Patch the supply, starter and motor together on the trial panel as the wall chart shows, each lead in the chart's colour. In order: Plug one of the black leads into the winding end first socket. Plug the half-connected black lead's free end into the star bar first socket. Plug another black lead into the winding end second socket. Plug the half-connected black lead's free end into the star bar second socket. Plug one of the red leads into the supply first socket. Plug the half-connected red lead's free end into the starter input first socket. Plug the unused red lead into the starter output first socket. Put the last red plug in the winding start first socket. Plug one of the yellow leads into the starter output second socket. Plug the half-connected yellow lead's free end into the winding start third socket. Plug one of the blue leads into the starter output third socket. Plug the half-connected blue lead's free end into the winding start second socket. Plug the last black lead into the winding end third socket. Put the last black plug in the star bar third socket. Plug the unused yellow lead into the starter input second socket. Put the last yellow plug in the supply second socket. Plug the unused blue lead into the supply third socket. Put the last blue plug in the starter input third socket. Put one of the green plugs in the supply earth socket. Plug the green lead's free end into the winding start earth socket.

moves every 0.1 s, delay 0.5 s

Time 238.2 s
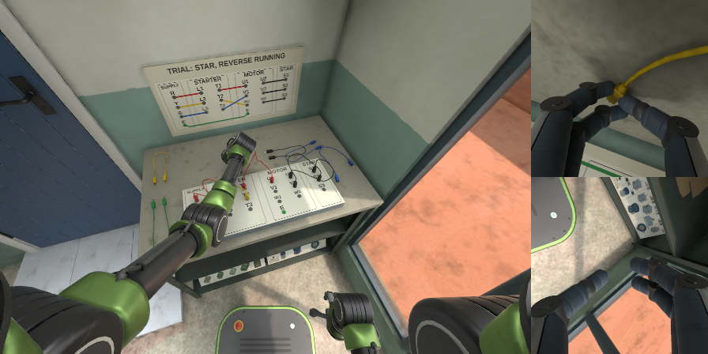C553 R557714273506590543516457589023t500479645i512520647m488520646e558634181 L467688420505581558408526472000t500507642i512487647m488504640e461630309 E500553

L502480495494508509500
L507463491489514515500
L514447487486518520500t500482491i500528485m500507496
L523436480484521523500t500488495i500524488m500503498
L531431473482521524500t500491497i500521490m500501500
L538433465482521524500t500487494i500523488m500504498
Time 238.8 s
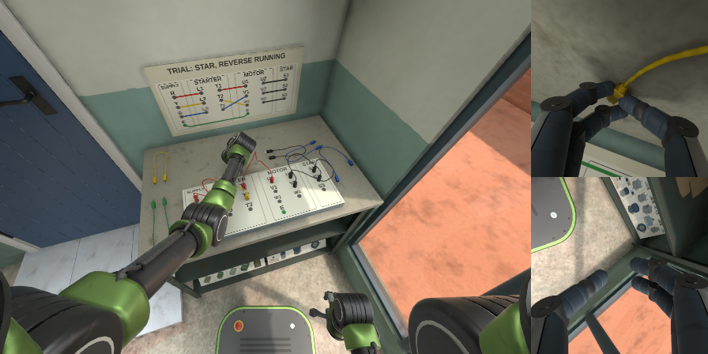C553 R557714273506590543516457589023t500479645i512520647m488520646e559634181 L467688420505582557407526472000t500508642i512487647m488504641e461630310 E500553

L543436459481520523500t500483492i500525487m500506497
L547444452481520523500t500480489i500527485m500509495
L551452447481520523500t500477487i500529483m500511493
L554464441480521524500t500476486i500531482m500511493
L556474438479523525500m500511493
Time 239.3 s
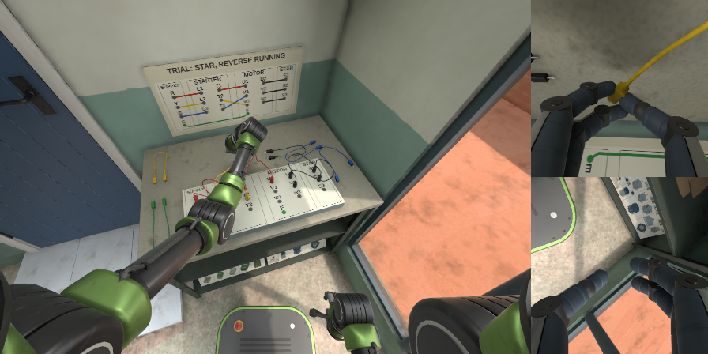C553 R557714272506590543516457589023t500479645i512520647m488520646e559634181 L473670415495590542400499492000t500509643i512488647m488503641e467627310 E500553

L556489435478525526500
L555503434477527527500
L550520435476529528500
L544533439476530529500
L535542446477531530500t500482491i500528484m500507496
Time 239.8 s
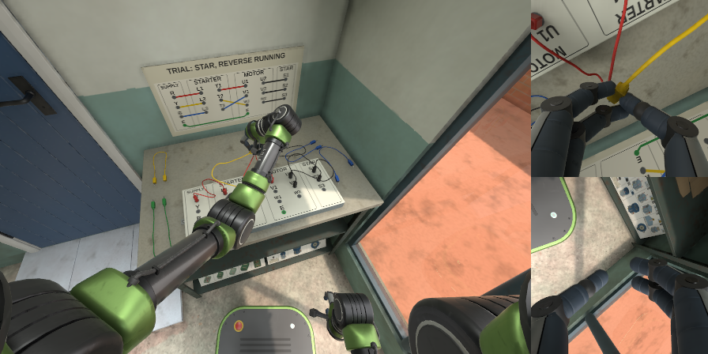C553 R557714272506590543516457589023t500479645i512520647m488520646e558634181 L490650397476594523407471523000t500508643i512488646m488505641e480625307 E500553

L527546454478531530500t500487495i500524487m500503499
L519543465480529528500t500493498i500520490m500499501
L513537475483526525500t500493498m500498501
L508529484487521520500i500519491m500499500
L505522490491516515500
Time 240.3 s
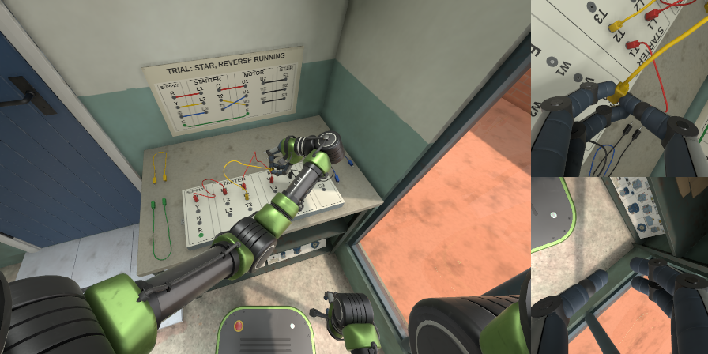C553 R557714273506590543516457589023t500479645i512520647m488520646e558634181 L510651373449585509437455563000t500508643i512488646m488505640e493629294 E500553

L502514494495511509500
hold
hold
hold
hold
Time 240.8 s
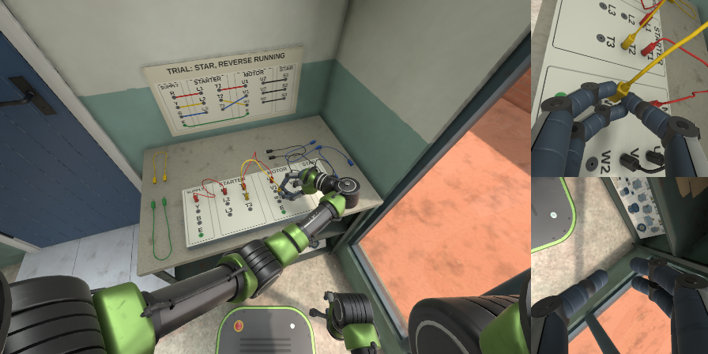C553 R557714273506590543516457589023t500479645i512520647m488520646e558634181 L518666360425564513482460590000t500511645i512489646m488503642e495634283 E500553

hold
hold
L498500499
hold
L497500499
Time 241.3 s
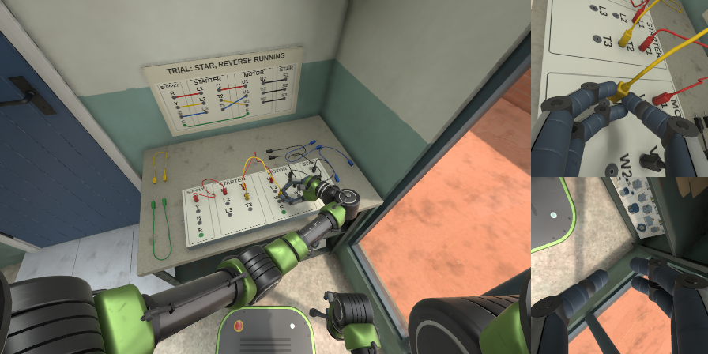C553 R557714273506590543516457589023t500479645i512520647m488520646e558634181 L518669359421559518494463593000t500511645i512489646m488503642e495636280 E500553

hold
hold
hold
hold
L500505499501500501500
L501510499502499501500
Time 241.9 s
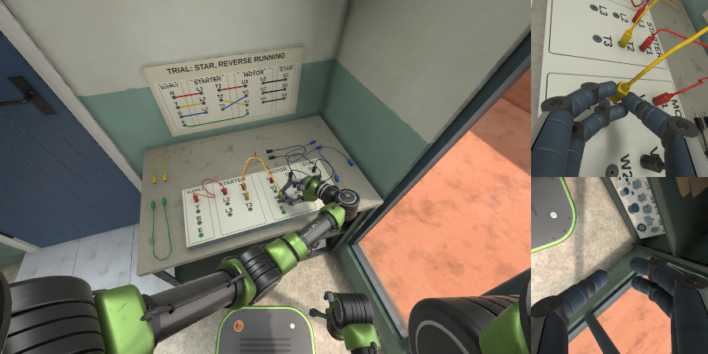C553 R557714273506590543516457589023t500479645i512520647m488520646e558634181 L518670359421559518494463593000t500511645i512489646m488503642e494636280 E500553

L501512499
L500510499
L500508500
L499507500
L499507500
L499507499
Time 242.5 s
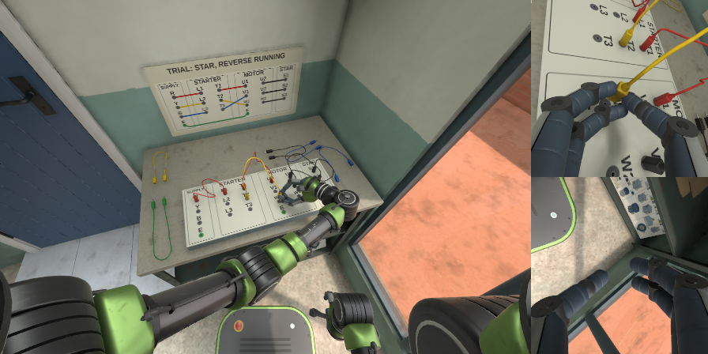C553 R557714273506590543516457589023t500479645i512520647m488520646e558634181 L518671359421558518494463593000t500511645i512489646m488503642e495636280 E500553

L498508499
L497510499t500487495i500520490m500503499
L496511500t500483492i500522488m500505497
L495511500t500480490i500524487m500507496
L494512500t500477487i500526485m500508494
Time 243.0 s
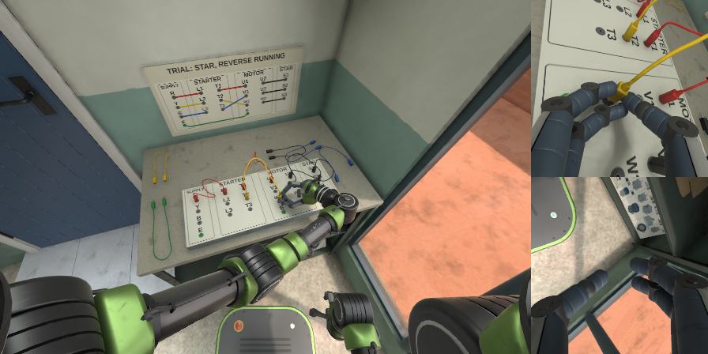C553 R557714273506590543516457589023t500479645i512520647m488520646e558634181 L518675359420558518493462592000t500511645i512489646m488503642e496635281 E500553

L494513500t500474486i500528484m500510494
L495513500t500473485i500529483m500510494
L496511500t500474485m500510494
Lt500471481i500525488
hold
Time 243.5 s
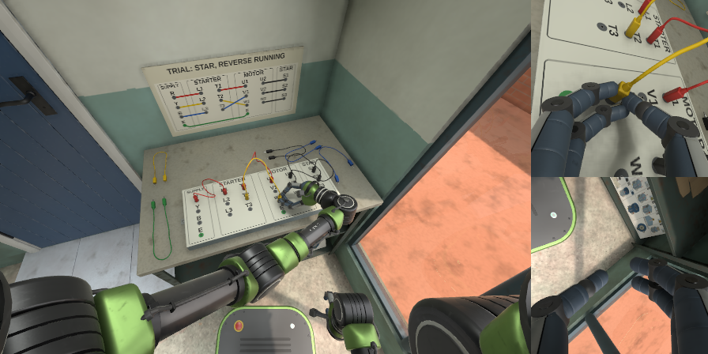C553 R557714273506590543516457589023t500479645i512520647m488520646e558634182 L518677359420558519493461592000t500511645i512490645m488505641e496635282 E500553

hold
hold
hold
hold
L497506499t500485492i500513495m500505497
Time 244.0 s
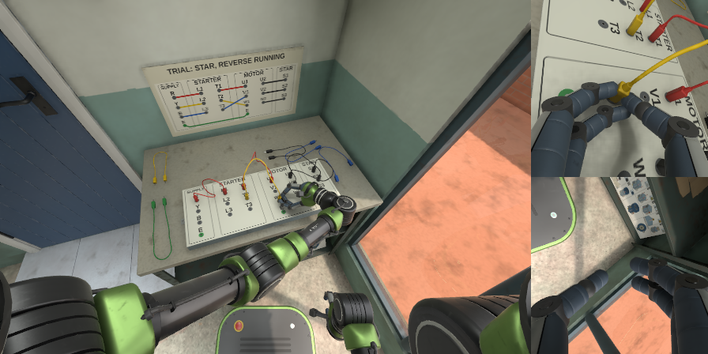C552 R557714273506590543516457589023t500479645i512520647m488520646e558635182 L518678360420557519494461592000t500510644i512490645m488506640e496634283 E500553

L499502499t500500501i500501500m500501500
L500502499t500501500i500499500m500498500
Lt500502500i500497500m500497500
Lt500502499i500497500m500496500
L499499499t500505500i500494500m500487503
L499497499t500505501i500493501m500478506
L499495499t500505502m500473507
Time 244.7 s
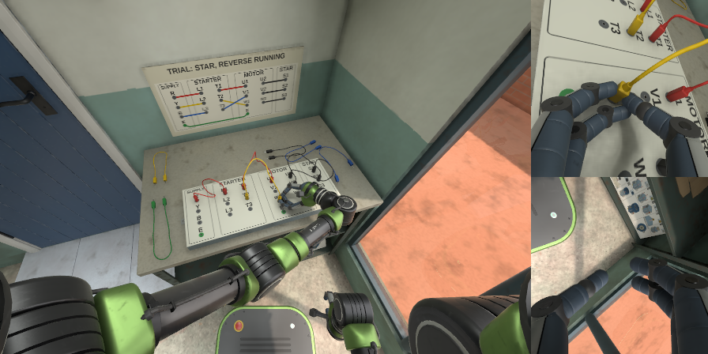C553 R557714273506590543516457589023t500479645i512520647m488520646e558634182 L518678359420558518493461592000t500512644i512489645m488506640e496634282 E500553

L500494499t500503501i500498501m500473506
L501493498t500502501m500475505
L505490497m500477504
L509485497500500499500t500502500i500499500m500480504
L509477500500496492500i500499500m500485503
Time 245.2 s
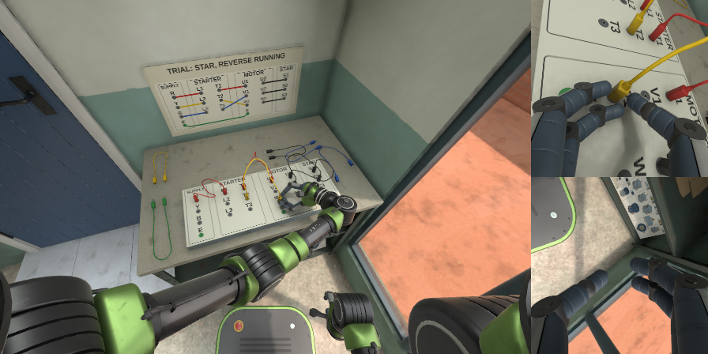C553 R557714273506590543516457589023t500479645i512520647m488520646e558634181 L518678359421558518493462592011t500517644i512482646m488496642e496634282 E500553

L506469506500490484500m500497501
L496460517500484475500m500510499
L485454528501481470500m500514498
L471452539502481469500m500512498
L461454545504482471500m500507499
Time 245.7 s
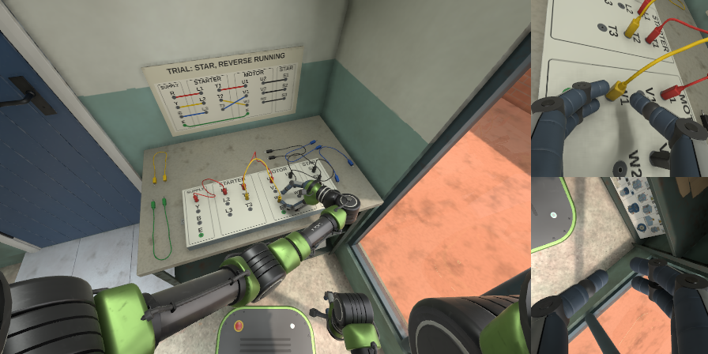C553 R557714273506590543516457589023t500479645i512520647m488520646e558634181 L521673358421559518492462592030t500520645i512480647m488466648e497634281 E500553

L453457549505483474500
L449460549506485476500
L447463549507486477500
L446465549508487477500
L444466548509487477500
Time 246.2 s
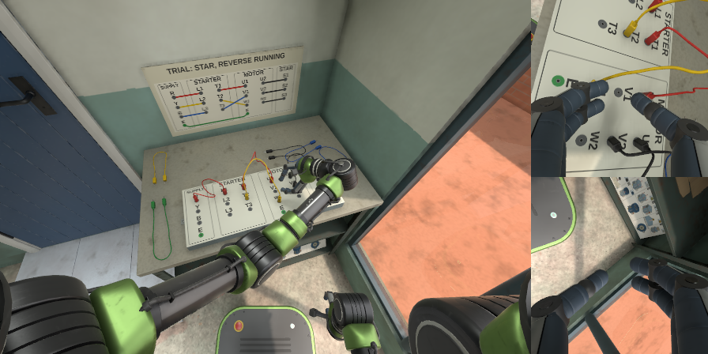C553 R556714273506590543516457589023t500479645i512520647m488520646e558634181 L517660367442581505463468587025t500521645i512480647m488478647e495631288 E500553

L443467547510488477500
L442467547511488476500
L442469545512487474500
L448473539512488472500
L457478532511489472500
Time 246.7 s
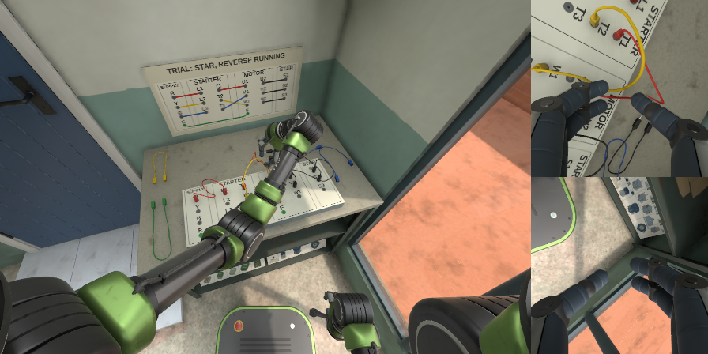C553 R557714273506590543516457589023t500479645i512520647m488520646e558634181 L499646386470595503438478575024t500521645i512480647m488480647e485628301 E500553

L469485522509491476500
L481491514507493481500
L490495506504495488500
hold
L498499500501499497500
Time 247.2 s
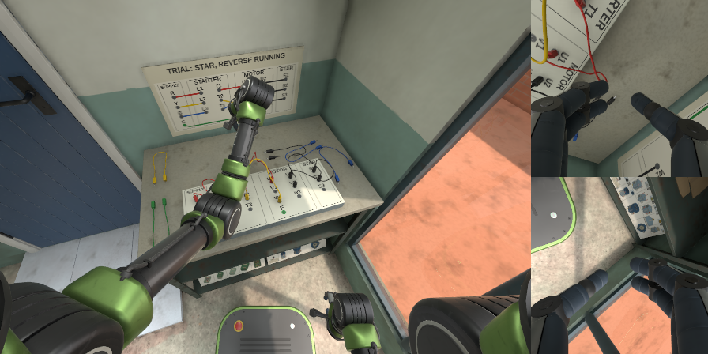C553 R557714272506590543516457589023t500479645i512520647m488520646e558634181 L479634403502599515421492561024t500521645i512480647m488480647e470624312 E500553

hold
hold
hold
B500499499
B502493493
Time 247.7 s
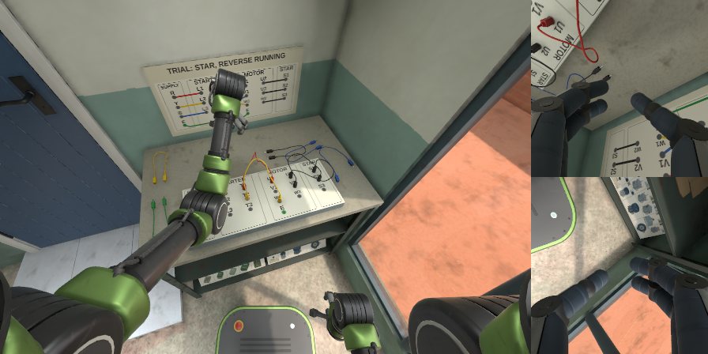C553 R557714272506590543516457589023t500479645i512520647m488520646e559634181 L473631408521595523416505554024t500521645i512480647m488480647e462624315 E500553

B506480482
B511466470
B514453459
B516445450
B516440446
B516440446
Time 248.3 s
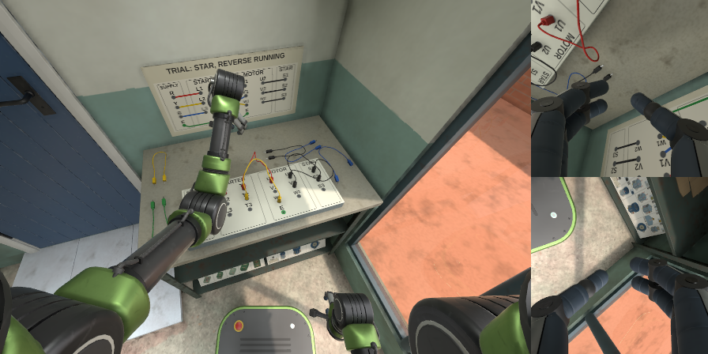C553 R557714273506590543516457589023t500479645i512520647m488520646e560634181 L473631409522595523416506555024t500521645i512480647m488480647e462624315 E500553

B515443449
B514451456
B511462466
B507476478
B503490490
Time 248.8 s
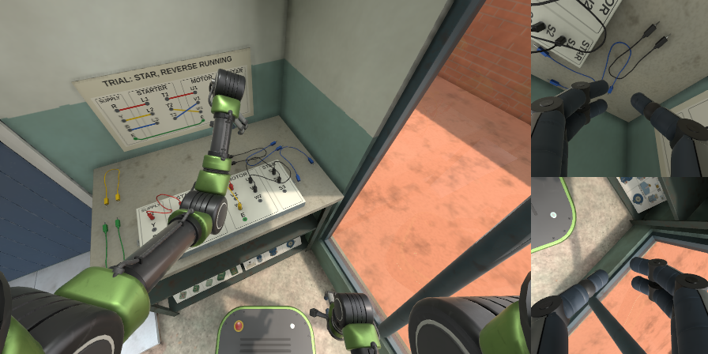C553 R557714272506590542516457589023t500479645i512520647m488520646e558634180 L474632408521595523416506555024t500521645i512480647m488480647e461624314 E500553

hold
hold
hold
hold
hold
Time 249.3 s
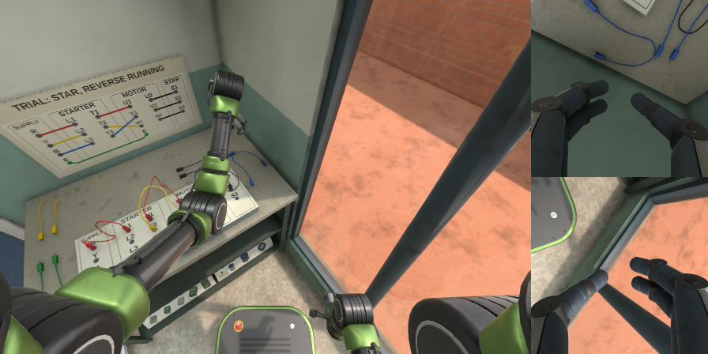C553 R555715272506590542516457589023t500479645i512520647m488520646e557634180 L472632408521595523416505555024t500521645i512480647m488480647e459624314 E500553

hold
hold
hold
hold
hold
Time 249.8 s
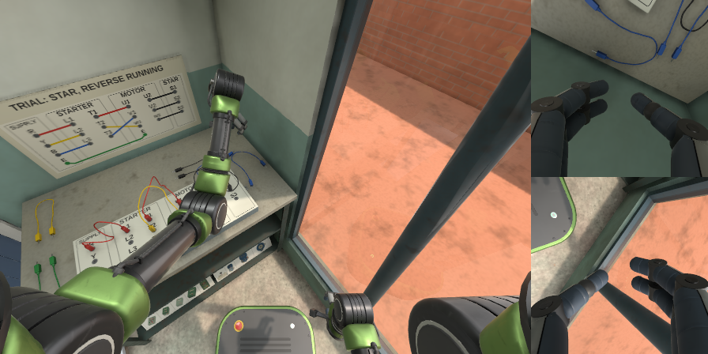C553 R557714273506590543516457589023t500479645i512520647m488520646e559634181 L473631409521595523416506555024t500521645i512480647m488480647e462624315 E500553

hold
L494506502502497496500
L487515504505495491500
L477528508506492488500
L468539512507491487500
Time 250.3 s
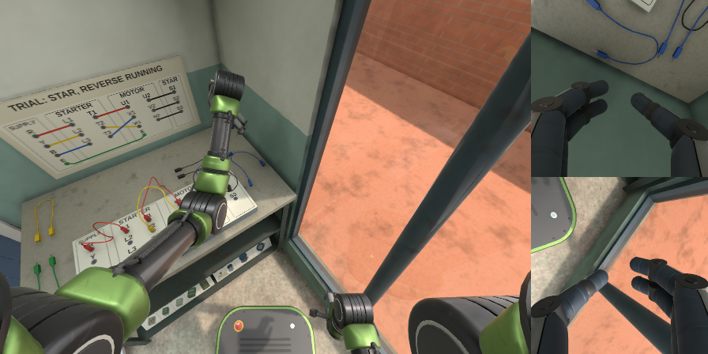C553 R557714272506590543516457589023t500479645i512520647m488520646e559634181 L473631408521595523416505555024t500521645i512480647m488480647e461624315 E500553

L462551516507490487500
L458560518507489487500
L458566519508489487500
L460569519508489487500
L467567517509490487500
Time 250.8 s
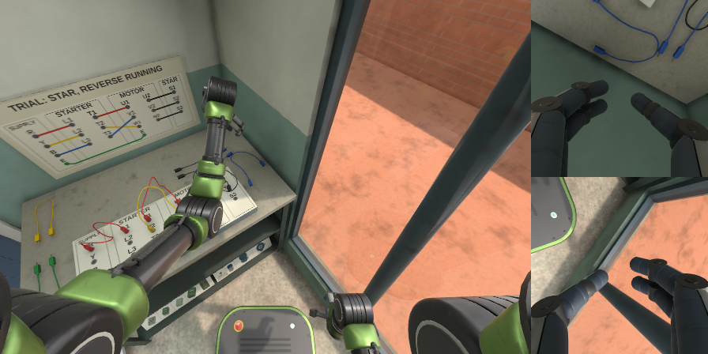C553 R557714273506590543516457589023t500479645i512520647m488520646e558634181 L469637410527592528414510550024t500521645i512480647m488480647e458627313 E500553

L475561515509490487500
L485550512508492489500
L493539508507494490500
L497524505
hold
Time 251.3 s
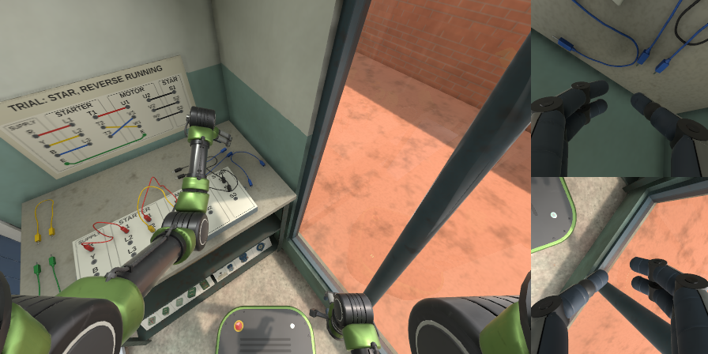C553 R557714272506590543516457589023t500479645i512520647m488520646e559634181 L455660418538583541411521540024t500521645i512480647m488480647e449634306 E500553

hold
hold
hold
hold
hold
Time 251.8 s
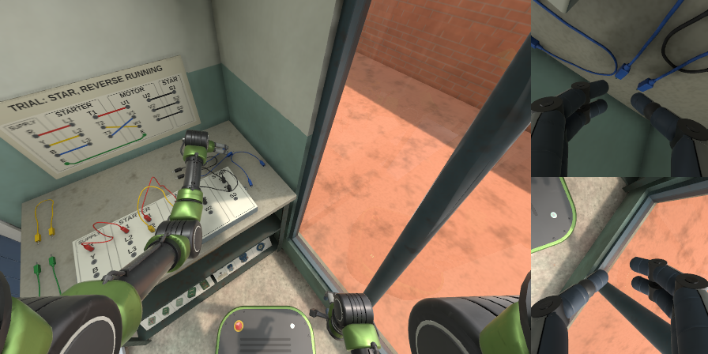C553 R557714272506590543516457589023t500479645i512520647m488520646e559634181 L450677423544574551411530534024t500521645i512480647m488480647e444638302 E500553

hold
L502499500
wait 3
L500499499
hold
hold
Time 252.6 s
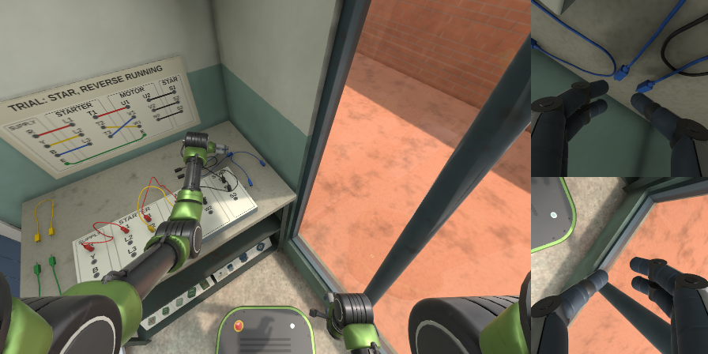C553 R557714273506590543516457589023t500479645i512520647m488520646e559634181 L450677423545573552411530534024t500521645i512480647m488480647e444638302 E500553

L503505503
L507512507
L510517511
L511519513500499501500
L510519512
L508519509
L506517506500500500500
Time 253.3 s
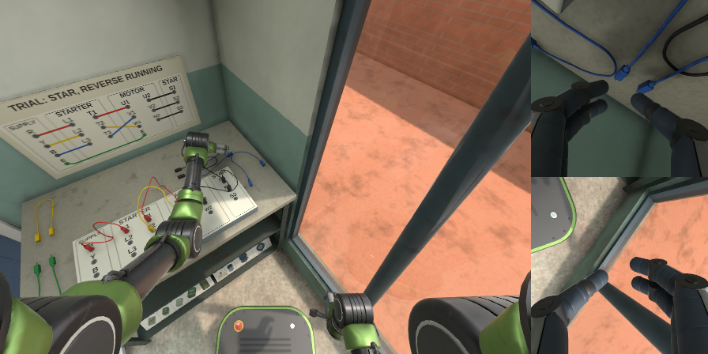C553 R557714273506590543516457589023t500479645i512520647m488520646e559634181 L451678423545573552411530534024t500521645i512480647m488480647e444638302 E500553

L504513503
L502508501
hold
L501503499
Lt500497501i500505500m500504500
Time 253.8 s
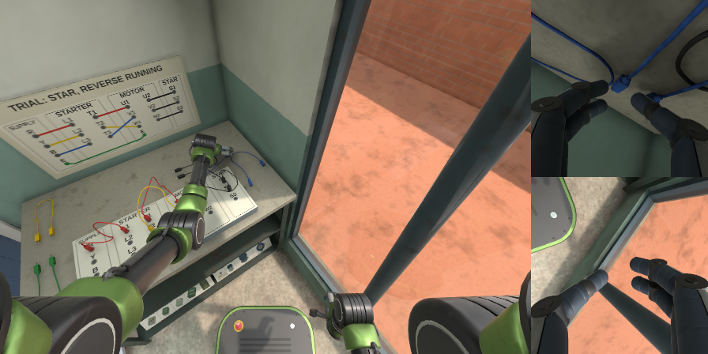C553 R557714272506590543516457589023t500479645i512520647m488520646e559634181 L454685428544573552411530534024t500521645i512480647m488480647e446634306 E500553

Lm500505500
Lt500497501i500505500m500505500
Lt500496500i500506500m500505500
Lt500496500i500505500m500505500
Lt500496500i500506500m500505500
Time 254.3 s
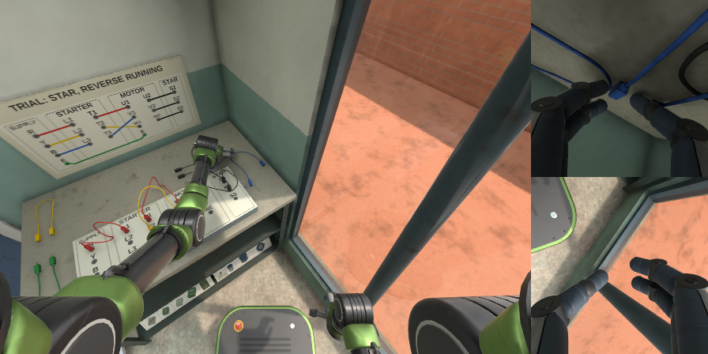C553 R557714273506590543516457589023t500479645i512520647m488520646e559634181 L455688429544573552411529534023t500520645i512480647m488480647e446633308 E500553

Lt500496501i500506500m500505500
Lt500501500i500501500m500505500
L499502499m500505500
Lm500505500
Lm500505500
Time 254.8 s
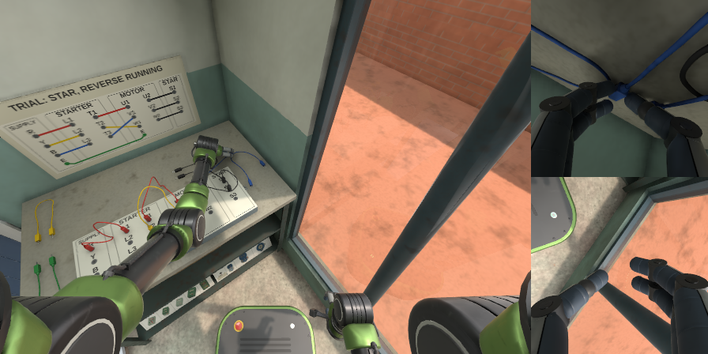C553 R557714273506590543516457589023t500479645i512520647m488520646e559634181 L455688429544573552411530534010t500514645i512487647m488487647e446633308 E500553

Lm500505500
Lm500506500
Lt500488495i500511496m500510495
Lt500476487i500520490m500519489
Lt500468480i500527485m500525483
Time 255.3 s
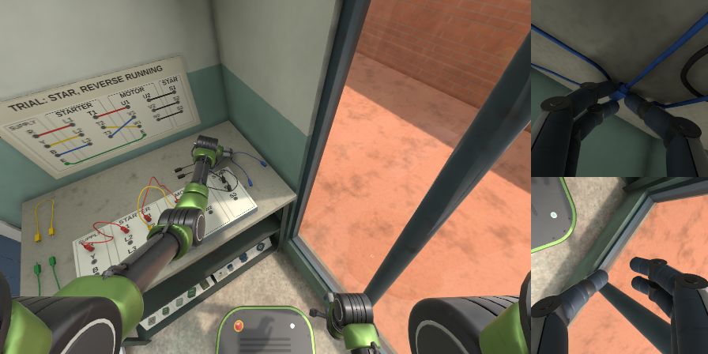C553 R557714273506590543516457589023t500479645i512520647m488520646e559634181 L455688429544573552411530534006t500514645i512487647m488494647e446633308 E500553

Lt500472482m500520487
Lt500474484
L500502498m500516490
hold
L500503498
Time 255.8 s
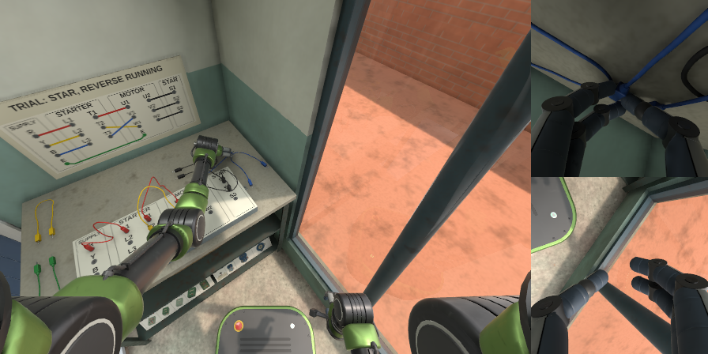C553 R557714273506590543516457589023t500479645i512520647m488520646e559634181 L455688429544573552411530534000t500509643i512488647m488503643e446633308 E500553

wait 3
L499494498499502506500
L498484497500505513500
L495469495500508522500
L490453494501510529500t500477487i500527487m500514491
L484439493502509534500t500482491i500522490m500510494
L479430491502508537500t500485493i500520491m500508496
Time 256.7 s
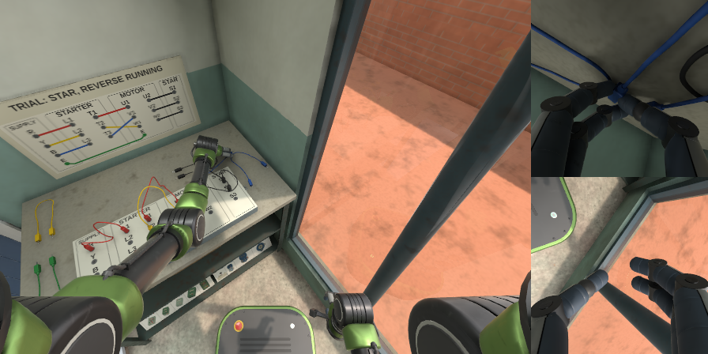C553 R557714273506590543516457589023t500479645i512520647m488520646e559634181 L455688429544573552411530534000t500507642i512487647m488505642e446633308 E500553

L474425489502506537500t500482490i500523489m500510494
L472422488502505536500t500479488i500525488m500513492
L470422487502503534500t500476485i500528486m500515490
L469422486502502532500t500475484i500529485m500516489
L469422485502501531500
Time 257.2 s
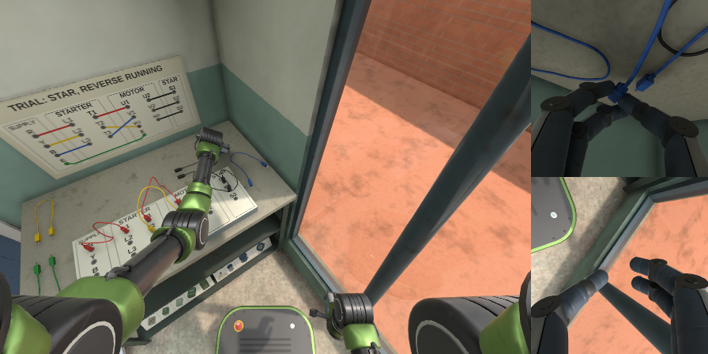C553 R557714272506590543516457589023t500479645i512520647m488520646e559634181 L452677427528583549410505542000t500507642i512487647m488505642e449634306 E500553

L468423485503500531500t500476485
L468424484502499531500
L468425484502499531500
L469424484502499531500
L469424484501499532500
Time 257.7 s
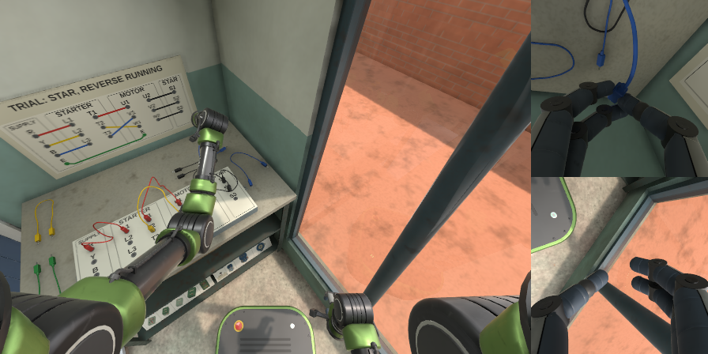C553 R557714272506590543516457589023t500479645i512520647m488520646e559634181 L441649423491586550420464548000t500507642i512487647m488505642e452635306 E500553

L471424484500498535500
L472425484499498537500
L477433485498498538500
L482443487497499535500
L488458491497499530500
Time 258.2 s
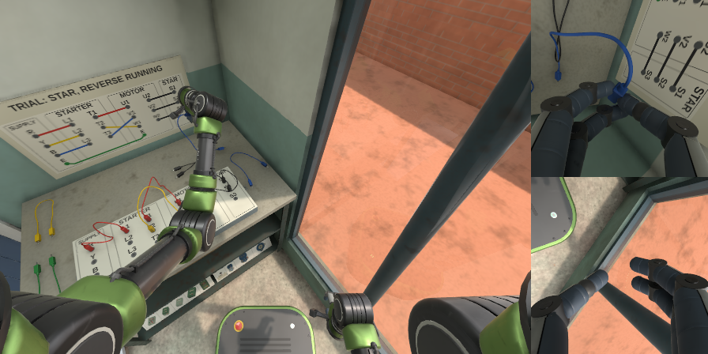C553 R557714272506590543516457589023t500479645i512520647m488520646e559634181 L428619418458574552441434547000t500507642i512487647m488505642e453634307 E500553

L493471495497500523500
L497483497498500515500t500481490i500526487m500512493
Lt500487494i500522490m500508496
Lt500492497i500517493m500503498
L500498499t500492497i500516493m500503498
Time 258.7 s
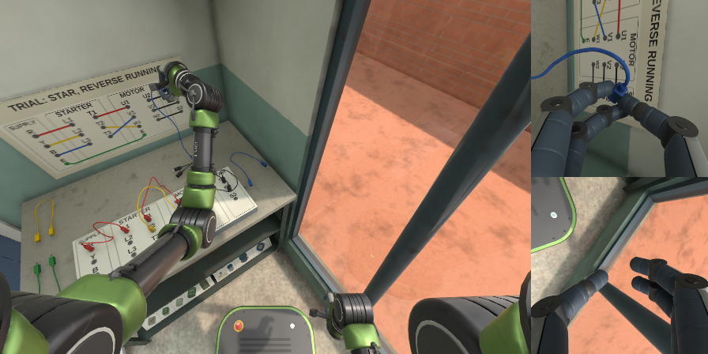C553 R557714273506590543516457589023t500479645i512520647m488520646e559634181 L417592413428548550477415547000t500507641i512487647m488505642e454632308 E500553

L500499499500500501500m500504498
hold
hold
Lt500490495i500515494
hold
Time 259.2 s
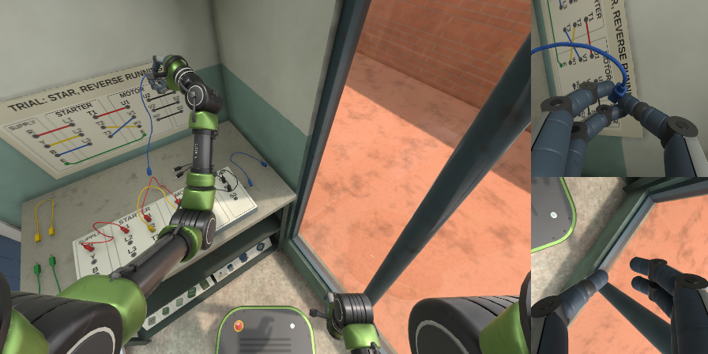C553 R557714273506590543516457589023t500479645i512520647m488520646e559634181 L415584411420534549494414550000t500507642i512487648m488504643e454633307 E500553

hold
hold
hold
hold
hold
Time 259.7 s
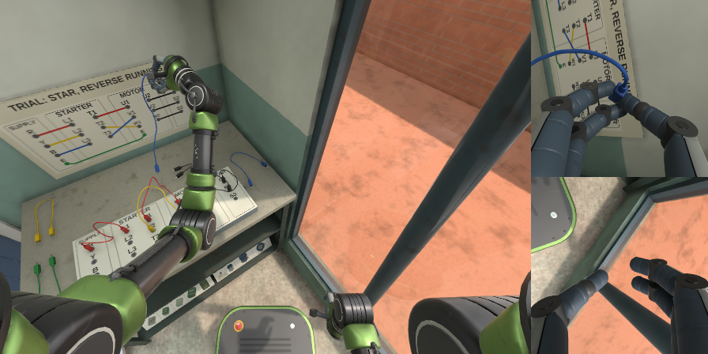C553 R557714273506590543516457589023t500479645i512520647m488520646e559634181 L415584412419533549495414550000t500508643i512487647m488503643e454633307 E500553

hold
hold
hold
hold
hold
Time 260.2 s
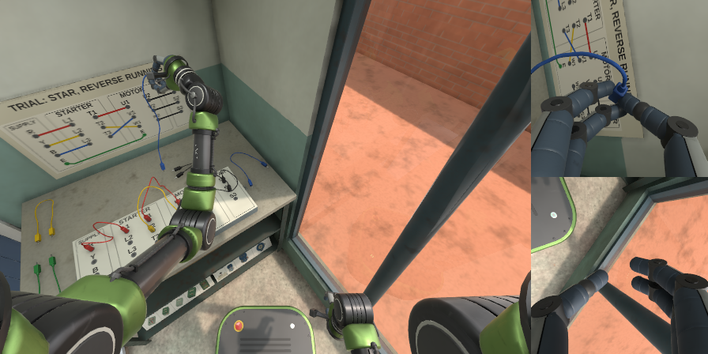C553 R557714273506590543516457589023t500479645i512520647m488520646e559634181 L415584412419533549495414550000t500508643i512487647m488503644e454633307 E500553

hold
hold
hold
hold
hold
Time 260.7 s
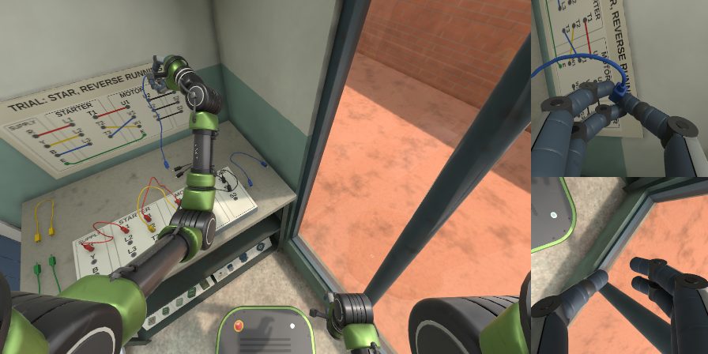C553 R557714273506590543516457589023t500479645i512520647m488520646e559634181 L415584412419533549495414550000t500508643i512487648m488503643e454633307 E500553

hold
hold
hold
hold
Li500515494
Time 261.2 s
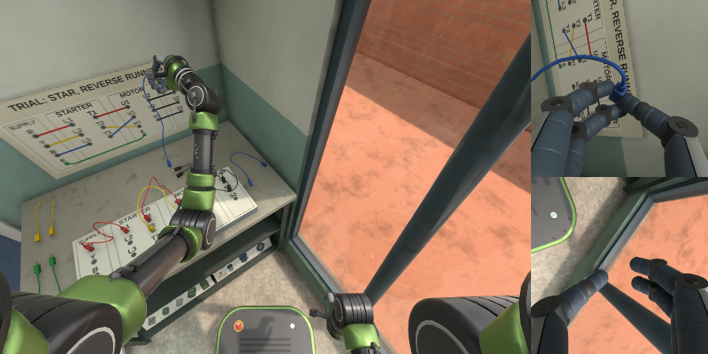C553 R557714273506590543516457589023t500479645i512520647m488520646e559634181 L415584412419533549495414550000t500508643i512487648m488503643e454633307 E500553

hold
hold
hold
hold
Lt500486493i500518492m500507496
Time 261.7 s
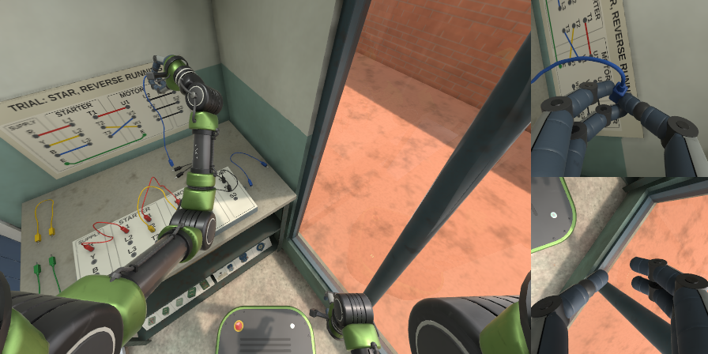C553 R557714273506590543516457589023t500479645i512520647m488520646e559634181 L415584412419533549495414550000t500508643i512487648m488503643e454633307 E500553

Lt500483491i500520491m500509495
Lt500482490i500522490m500511494
hold
Lt500485492i500520491m500508495
Lt500490496i500515494m500504498
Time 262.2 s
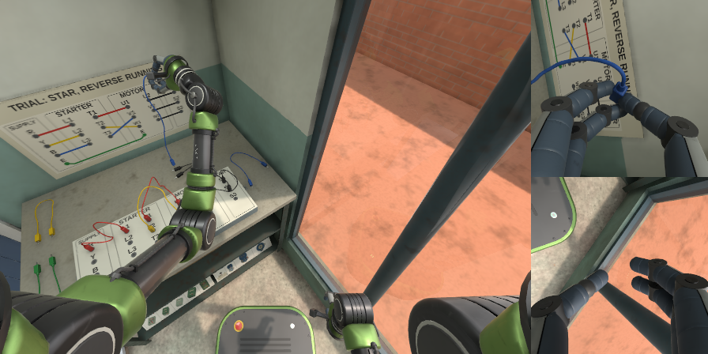C553 R557714273506590543516457589023t500479645i512520647m488520646e559634181 L415584412419533549495414550000t500508643i512487648m488503643e454633307 E500553

hold
Lm500504498
Lt500489495
hold
hold
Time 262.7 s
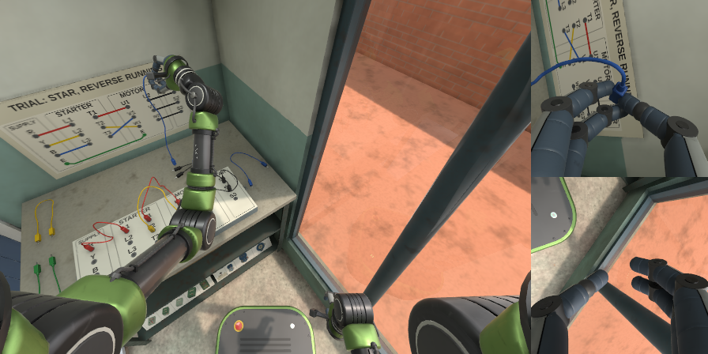C553 R557714273506590543516457589023t500479645i512520647m488520646e559634181 L415584412419533549495414550000t500507642i512487648m488504643e454633307 E500553

hold
hold
hold
hold
hold
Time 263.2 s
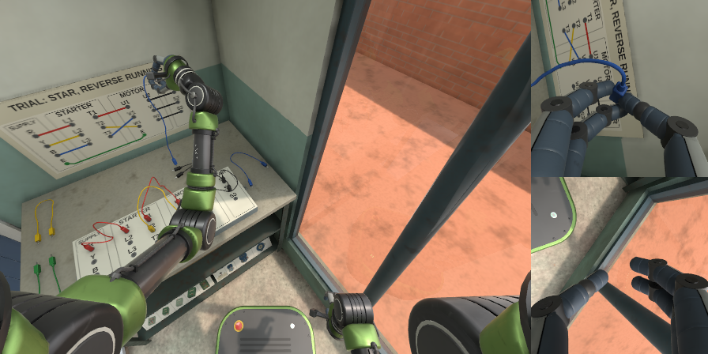C553 R557714273506590543516457589023t500479645i512520647m488520646e559634181 L415584412419533549495414550000t500508643i512487648m488504643e454633307 E500553

hold
hold
hold
hold
hold
